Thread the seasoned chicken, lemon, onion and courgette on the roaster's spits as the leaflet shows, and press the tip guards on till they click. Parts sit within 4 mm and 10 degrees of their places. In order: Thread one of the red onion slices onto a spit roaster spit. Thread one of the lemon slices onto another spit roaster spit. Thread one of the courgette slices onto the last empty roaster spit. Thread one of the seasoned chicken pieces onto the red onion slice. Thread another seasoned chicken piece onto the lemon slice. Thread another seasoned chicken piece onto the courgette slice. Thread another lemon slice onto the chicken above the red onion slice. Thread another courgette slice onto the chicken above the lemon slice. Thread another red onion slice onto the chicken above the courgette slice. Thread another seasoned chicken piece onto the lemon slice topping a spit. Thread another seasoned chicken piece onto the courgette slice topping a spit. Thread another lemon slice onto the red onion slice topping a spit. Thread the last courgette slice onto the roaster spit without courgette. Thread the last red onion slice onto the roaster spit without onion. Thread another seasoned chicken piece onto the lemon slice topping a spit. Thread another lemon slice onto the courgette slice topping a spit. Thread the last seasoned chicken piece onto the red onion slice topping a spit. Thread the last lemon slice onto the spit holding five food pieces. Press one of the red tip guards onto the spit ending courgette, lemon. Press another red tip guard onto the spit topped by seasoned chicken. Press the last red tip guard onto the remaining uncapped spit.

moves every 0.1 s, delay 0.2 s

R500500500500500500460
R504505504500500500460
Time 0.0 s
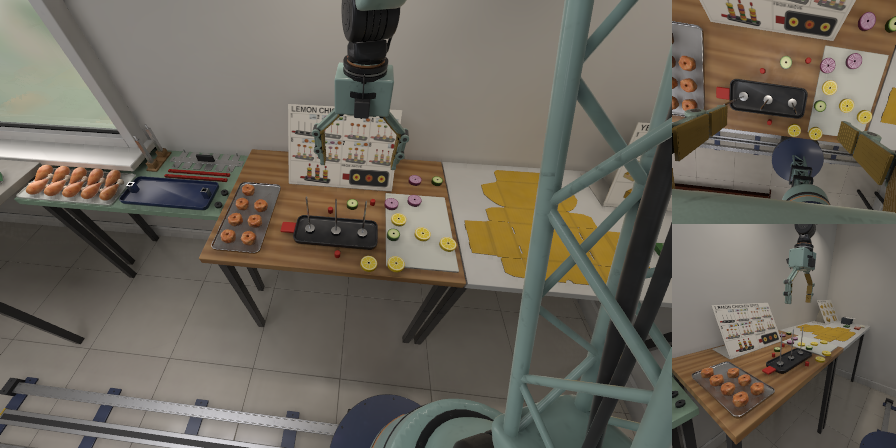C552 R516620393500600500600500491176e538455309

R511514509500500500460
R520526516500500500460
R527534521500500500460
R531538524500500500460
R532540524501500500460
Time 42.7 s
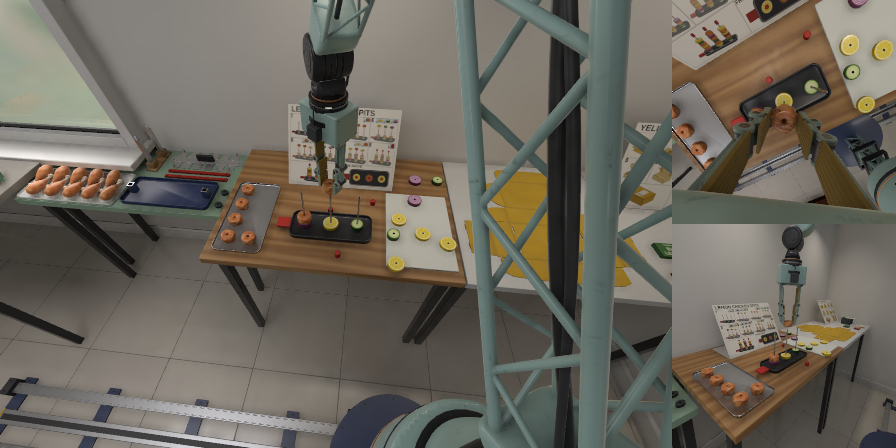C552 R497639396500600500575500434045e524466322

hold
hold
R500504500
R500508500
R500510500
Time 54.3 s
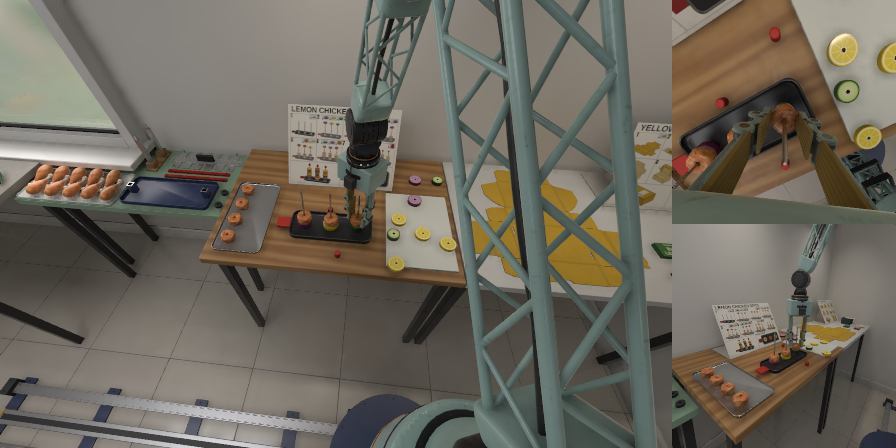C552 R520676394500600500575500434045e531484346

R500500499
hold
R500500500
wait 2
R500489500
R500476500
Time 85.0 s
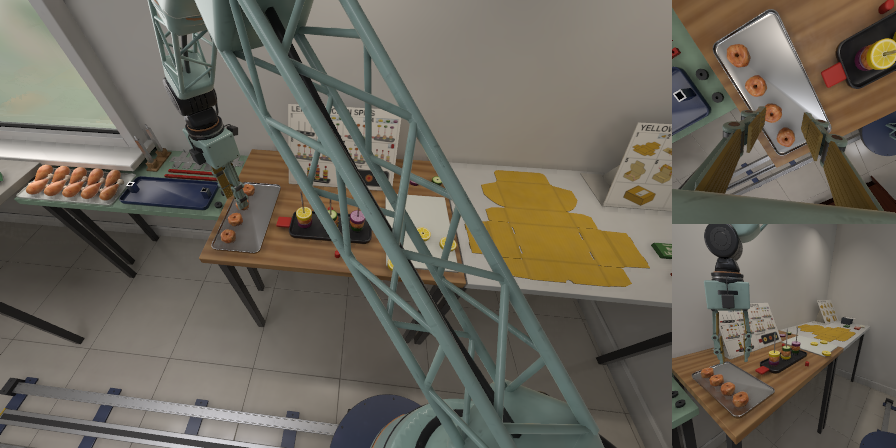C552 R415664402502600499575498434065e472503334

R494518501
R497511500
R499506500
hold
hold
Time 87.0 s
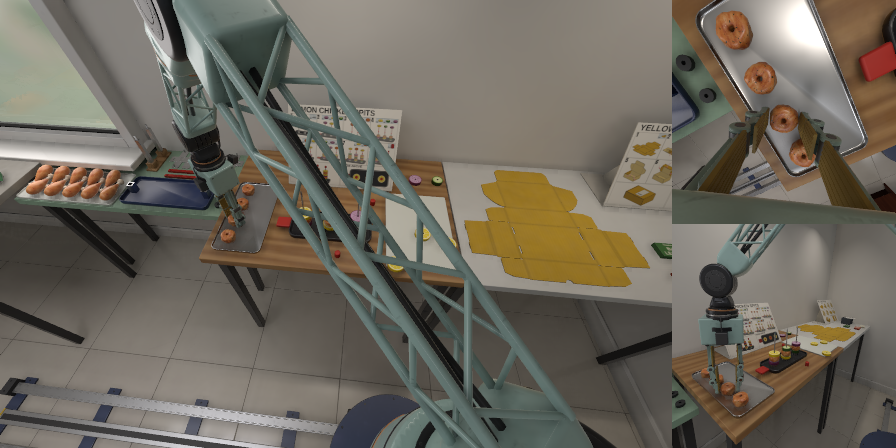C552 R411686402500600500575500434047e465517339

hold
hold
R500500500500500500494
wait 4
R501487500
R502472500
R510456499
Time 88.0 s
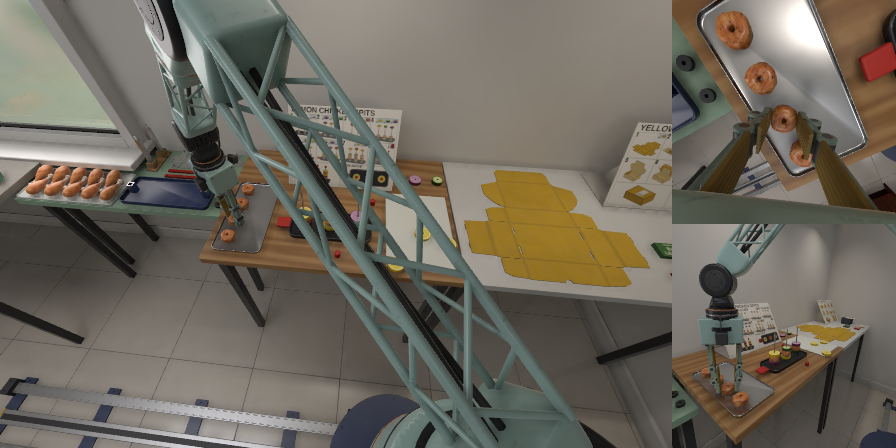C552 R411685402500600500575500434046e465517339

R519451499
R530451498
R538455498
R544462497
R547466497
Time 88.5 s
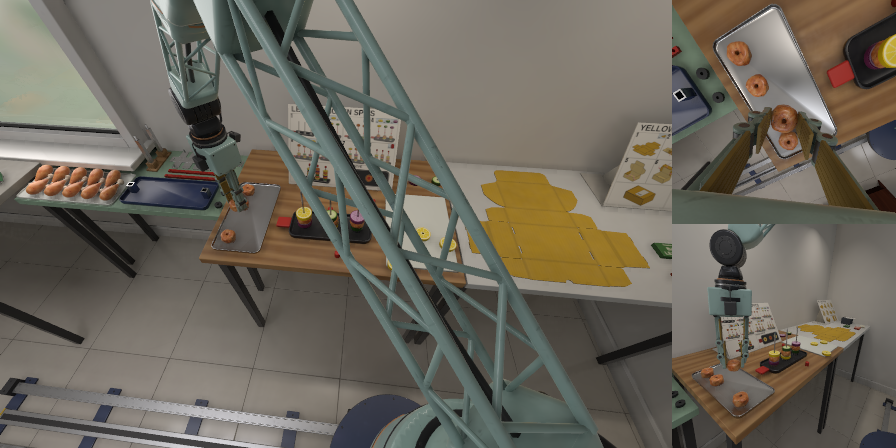C552 R420663401499600502575502434046e474501333

R550470497
R552472497
R553474497
R553476497
R553479497
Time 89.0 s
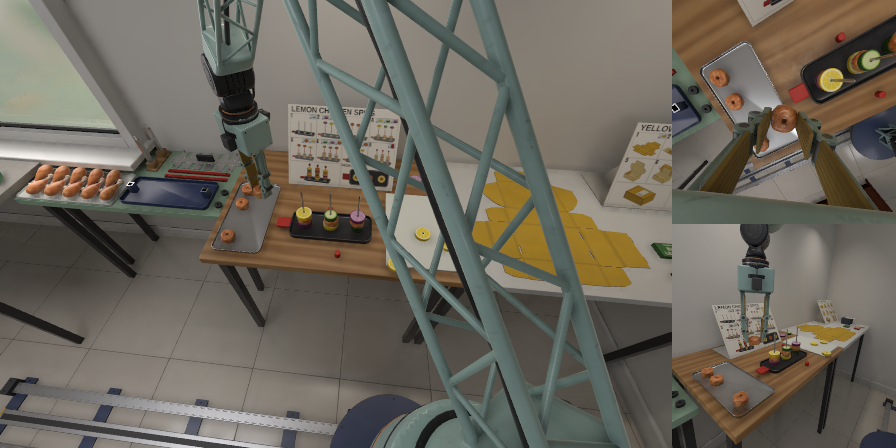C552 R448645400498600501575502434046e496480326

R552482497
R543489498
R532496498
R518503499
R510505500
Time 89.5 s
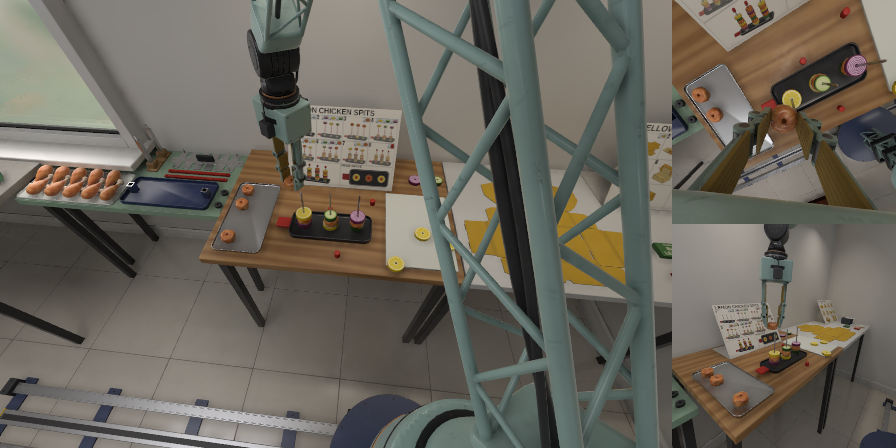C552 R470637399498600501575502434046e509471323

R504505501
R501504500
hold
hold
hold
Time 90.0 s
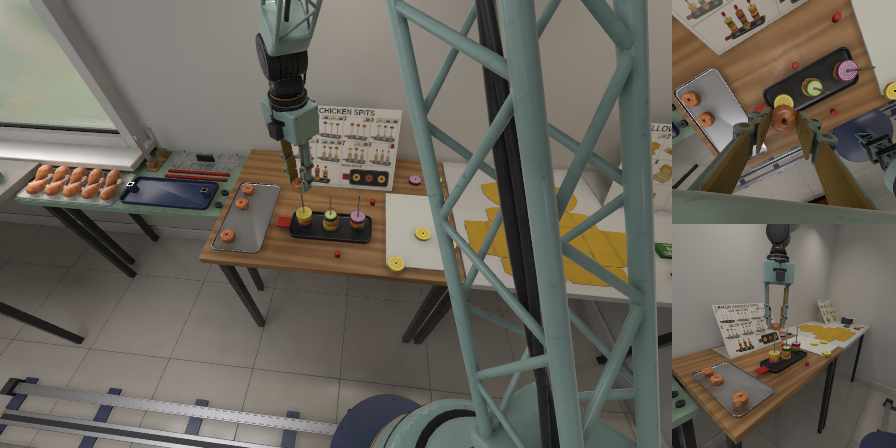C552 R474639398500600500575500434046e511471324

R500504500
R501508500
R500511500
R500510500
R500513500
R500518500
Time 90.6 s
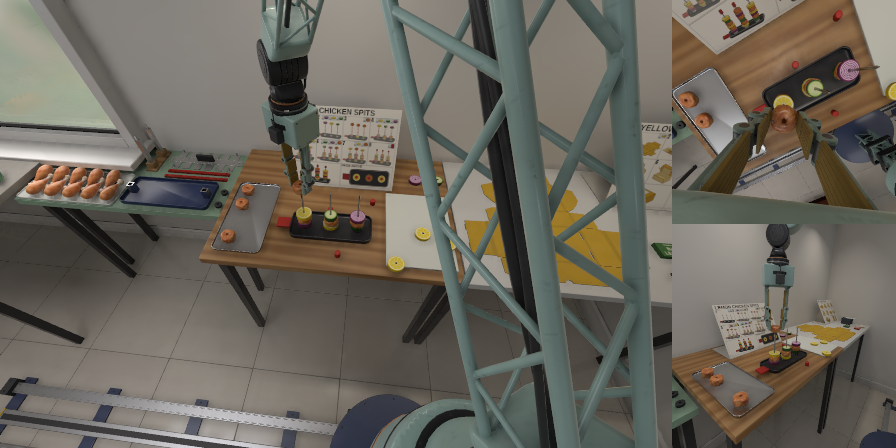C552 R474642398500600500575500434046e510473325

R500530500
R500541500
R500543500
R500536500
R500524500
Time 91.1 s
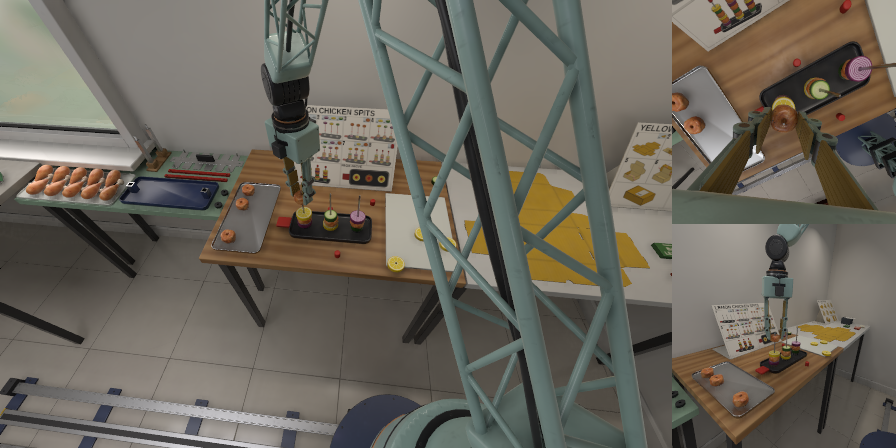C552 R474655399501600499575499434046e507479332

R500516500501500501519
R500507499
hold
R500499500
hold
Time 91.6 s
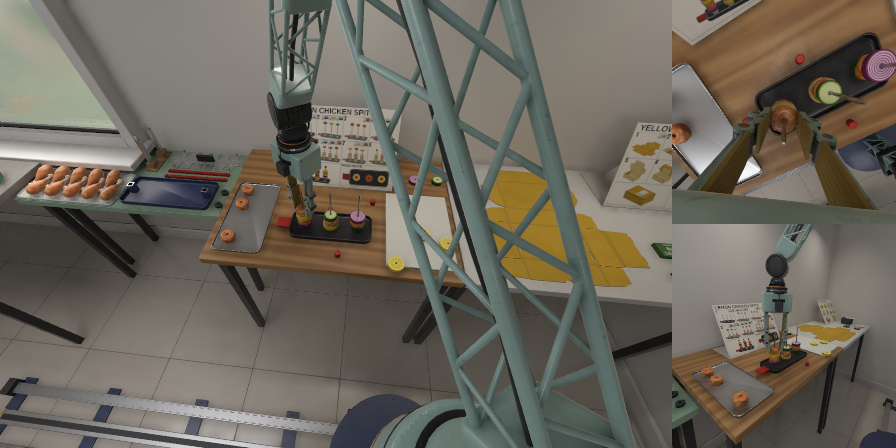C552 R474668398500600500575500434050e504486338

hold
hold
hold
R500488500
R500475500
R500459500
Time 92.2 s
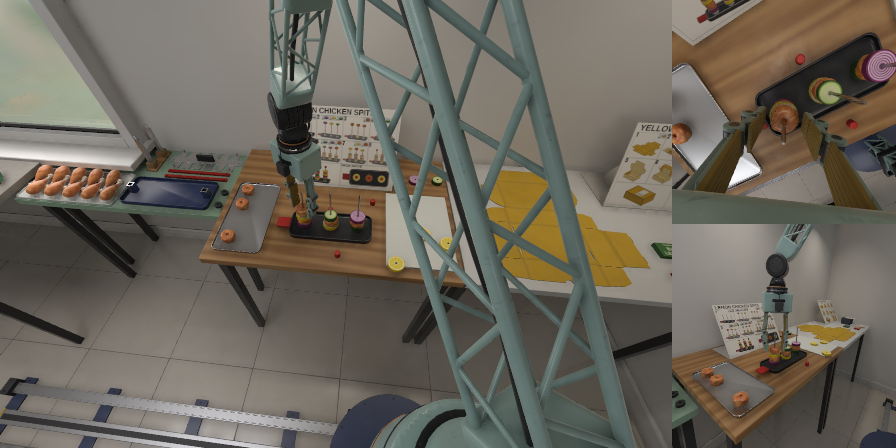C552 R474666398500600500575500434065e505485337

R500452501
R497447501
R491452503
R475473509
R459495516
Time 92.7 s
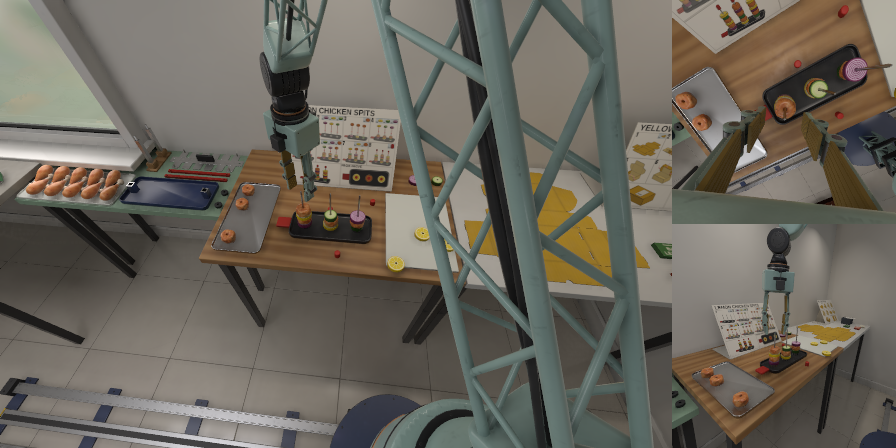C552 R473644399499600501575501434065e509475327

R451514519
R451520518
R453523518
R453525518
R454527518
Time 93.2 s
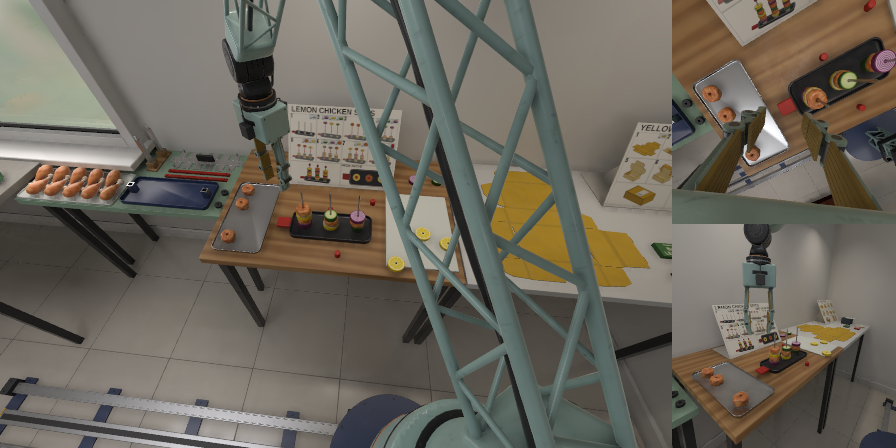C552 R452645406501600499575499434065e499481330

R454528517
R455529517
R455530517
R457531516
R461531515
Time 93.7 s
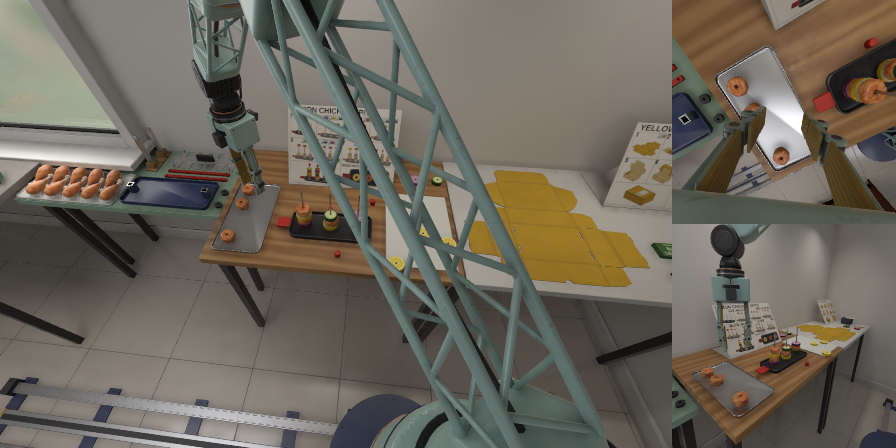C552 R429658415501600499575498434065e483500339

R470527511
R480522507
R490516504
R495511502
R498506500
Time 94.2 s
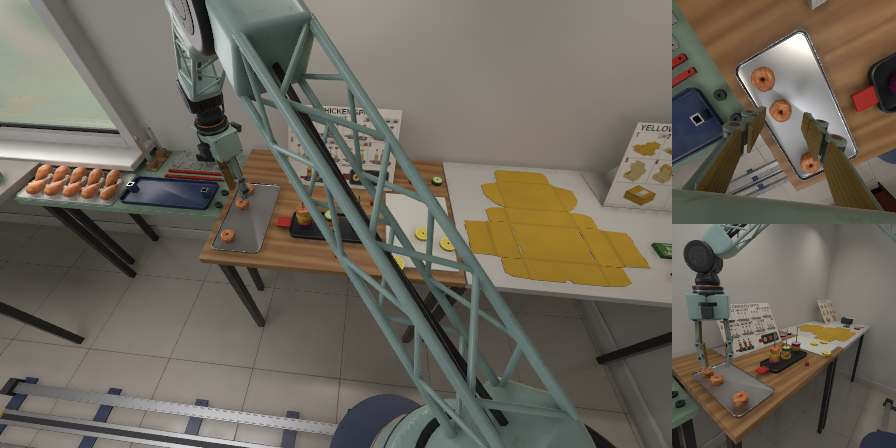C552 R413671421501600499575498434065e471518345

R499502500
hold
hold
R500509500
R500519500
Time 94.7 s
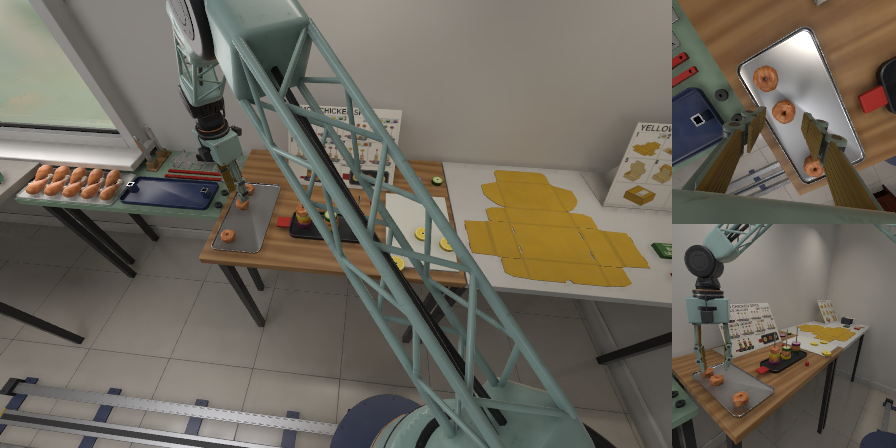C552 R412673421500600500575500434065e470519345

R500527500
R500524500
R500519500
R500513500
R500506500
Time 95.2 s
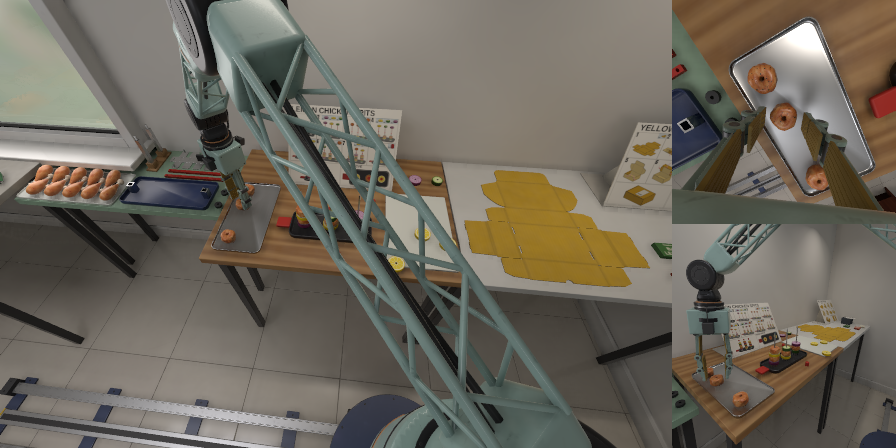C552 R413684421500600500575500434065e468526348

hold
hold
R500500500500500500476
hold
R500500500
hold
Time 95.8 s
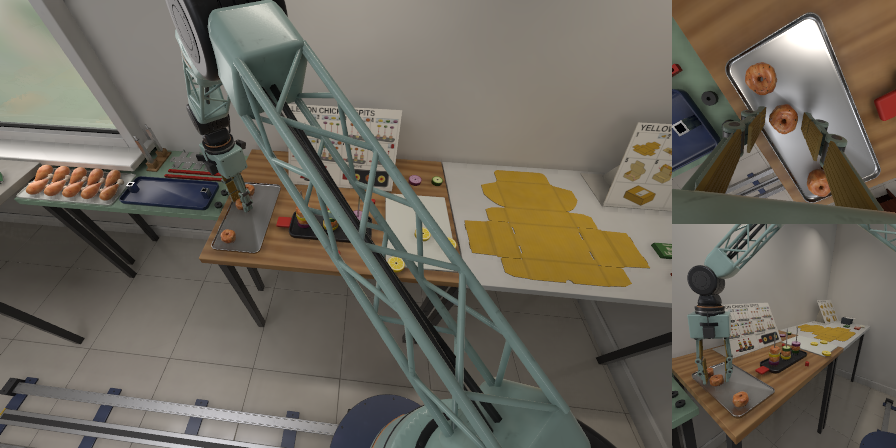C552 R412686421500600500575500434065e468526348

hold
hold
hold
hold
R502488500500500500495
R505475498
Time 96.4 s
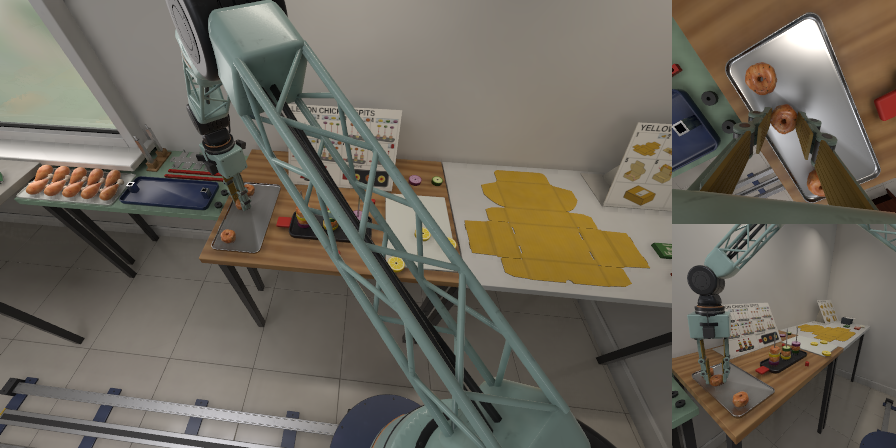C552 R412686421500600500575500434045e468526348

R517464495
R529462491
R538463489
R541464488
R542467488
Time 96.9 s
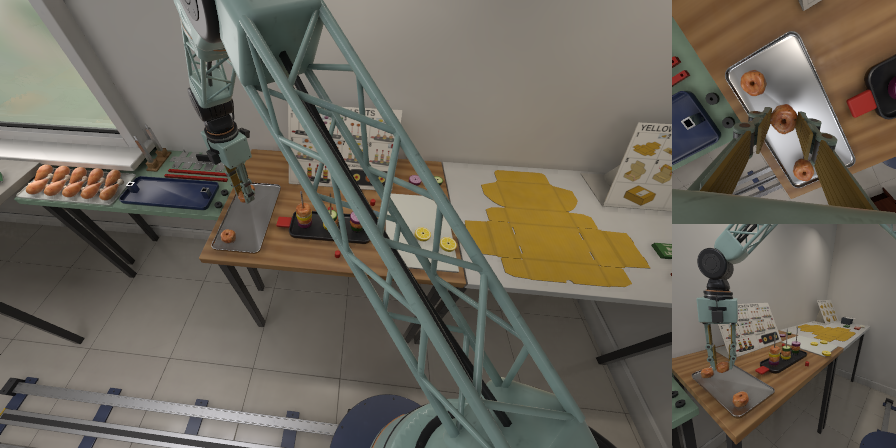C552 R421671418499600501575502434045e474514344

R543468487
R543468487
R544470487
R544471487
R545471487
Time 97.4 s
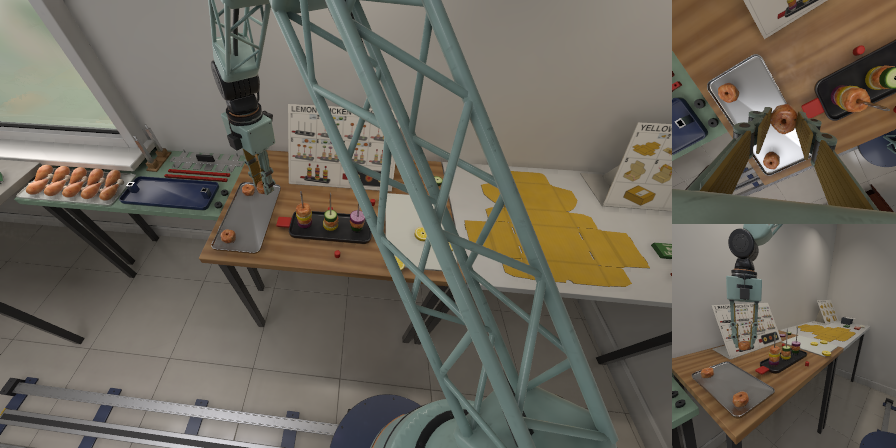C552 R443654412498600502575503434045e490493337

R545471487
R545472487
R546473486
R547475486
R549478486
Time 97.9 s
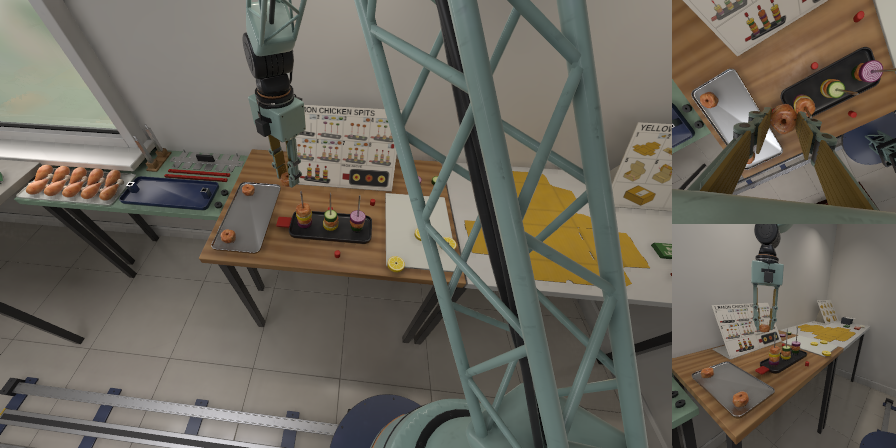C552 R466639405498600501575502434045e506476328

R550484486
R547495486
R542506487
R529515492
R515518496
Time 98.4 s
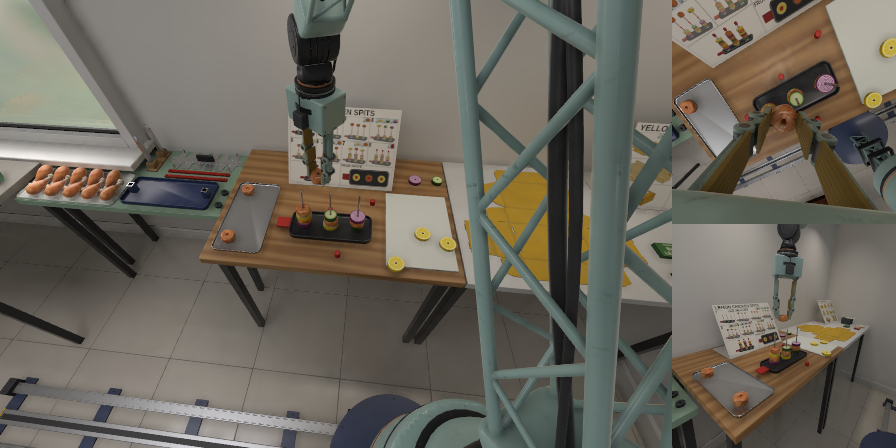C552 R493632398498600501575502434045e524464319

R505515499
R501510500
R500505500
R500503500
hold
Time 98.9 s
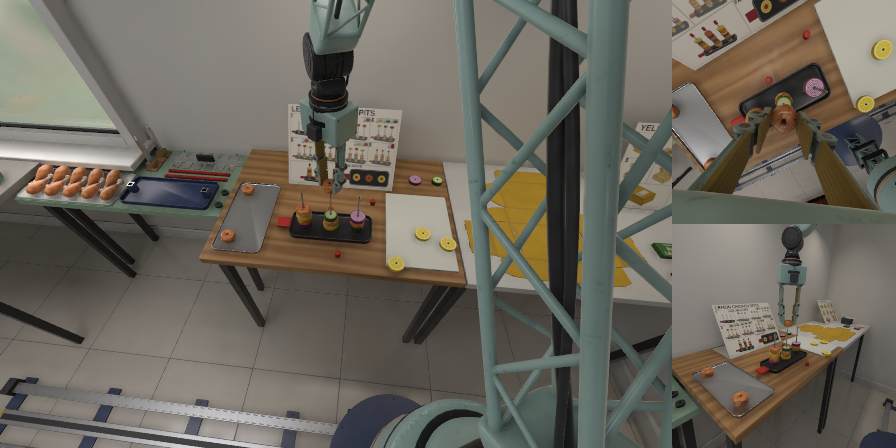C552 R497639396500600500575500434045e524466322

hold
R500500500
hold
R500501500
R500504500
R500508501
R500510501
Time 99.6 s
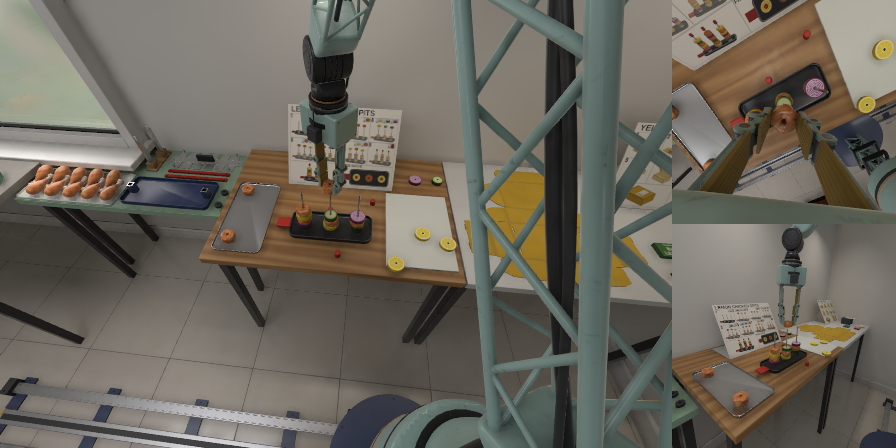C552 R497640396500600500575500434045e524467323

R500511500
R500513499
R500518500
R500529500
R500539500
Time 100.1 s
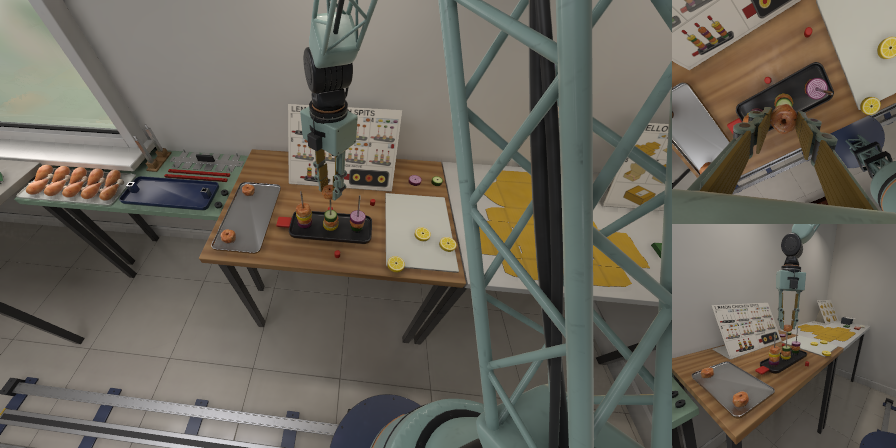C552 R497646397500600500575500434045e523469326

R500542500
R500536500
R500525500
R500516500501500500520
R500506499
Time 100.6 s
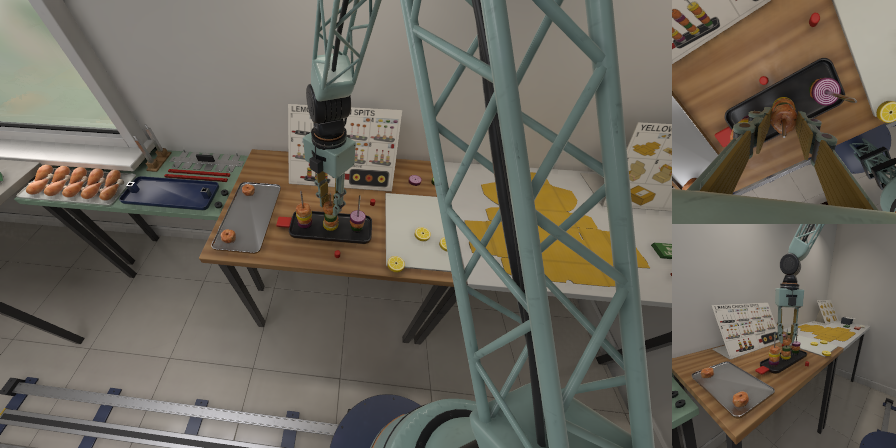C552 R497664397500600499575499434045e519479337

hold
R500501500
hold
hold
hold
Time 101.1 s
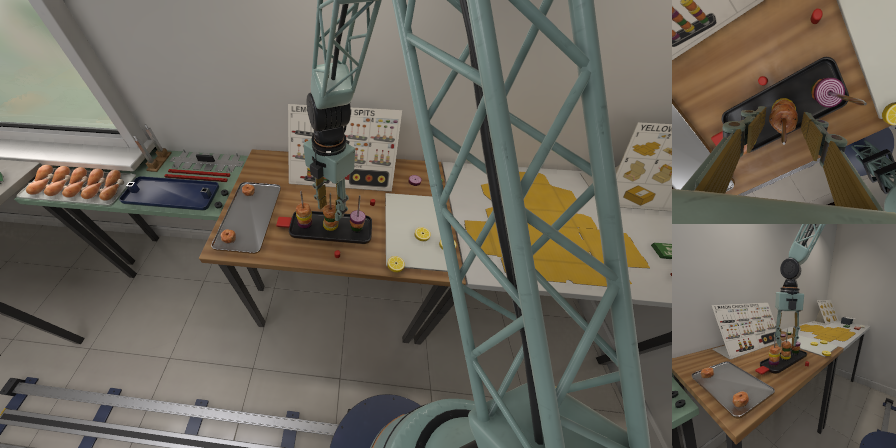C552 R497667397500600500575500434065e518482339

R500487500
R500474500
R500458500
R501452500500500500505
R506449495
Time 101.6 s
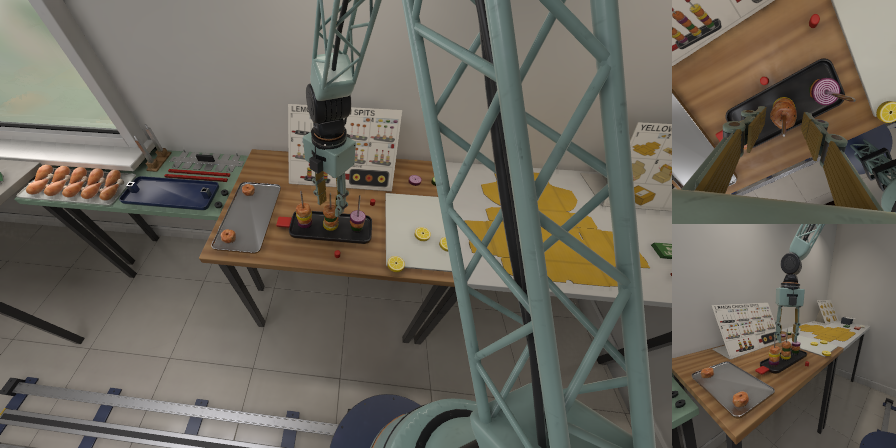C551 R497660397500600500575500434065e519479336

R513451490
R525467481
R535486473
R541505469
R541515470
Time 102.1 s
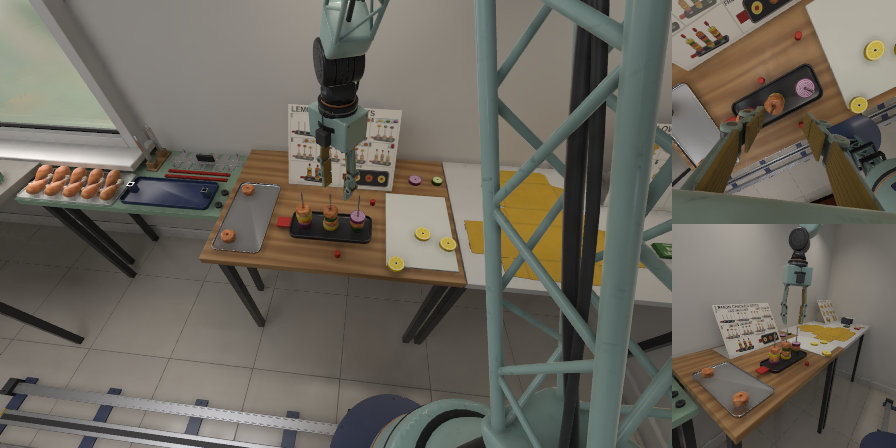C552 R506638389500600501575501434070e530462318

R540523471
R539526471
R537528471
R537529472
R536530473
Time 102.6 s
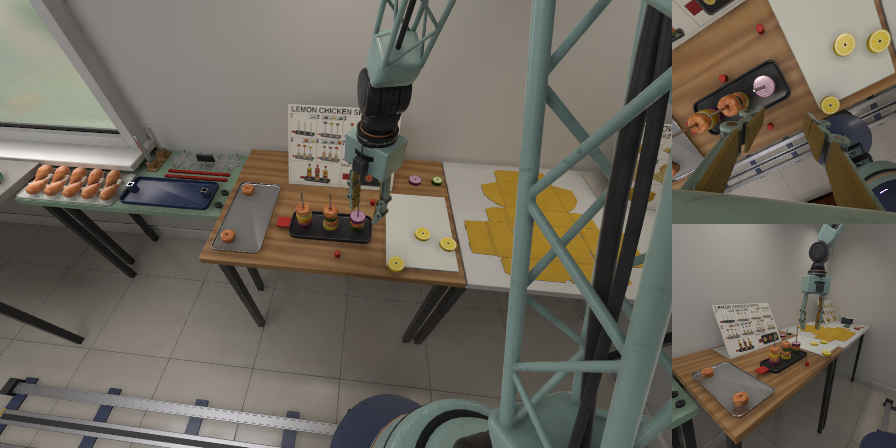C552 R525648376499600501575502434070e538461318

R535531473
R534532473
R531532476
R523528482
R515521488
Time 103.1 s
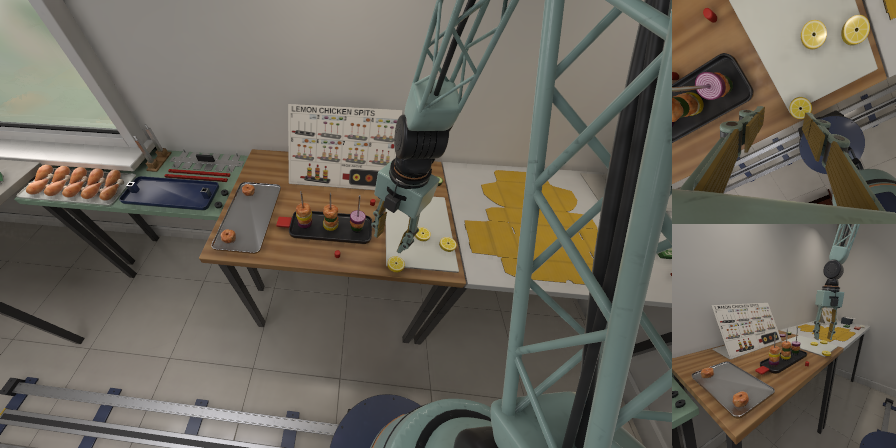C552 R544664362499600501575501434070e547466327

R508514494
R503509497
R500505499
R500502500
hold
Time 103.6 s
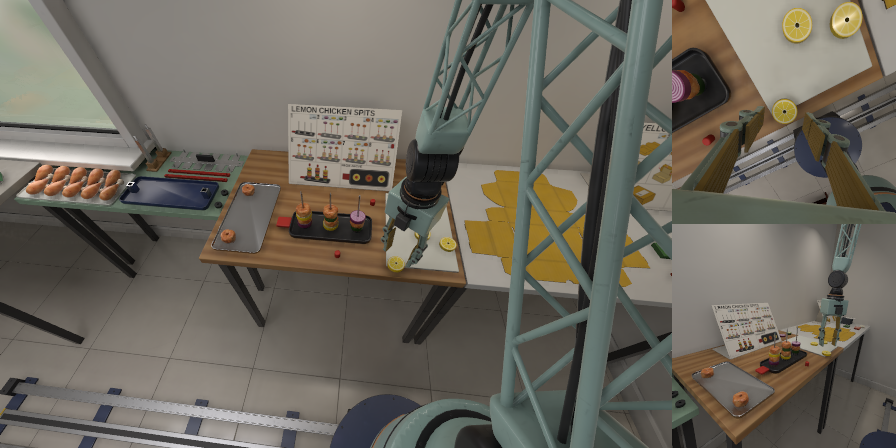C552 R550673358500600500575501434070e551472336

hold
R501510500
R501520500
R501526500
R500524499
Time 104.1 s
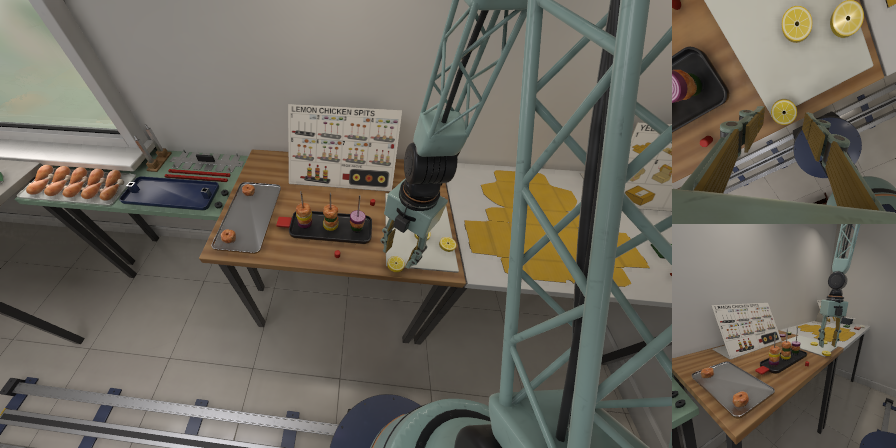C551 R550676358500600500575500434070e551474338

R500519499
R500514500
hold
hold
R500500500
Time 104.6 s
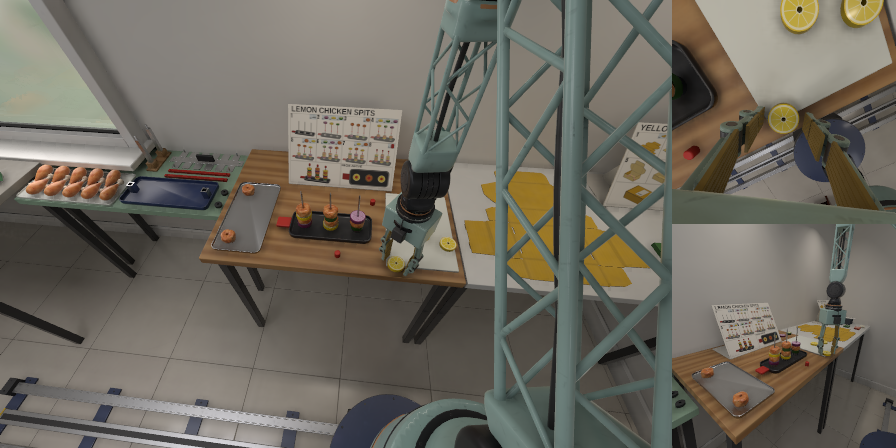C551 R550686358500600500575500434070e551484348

R500500500500500500477
hold
hold
hold
hold
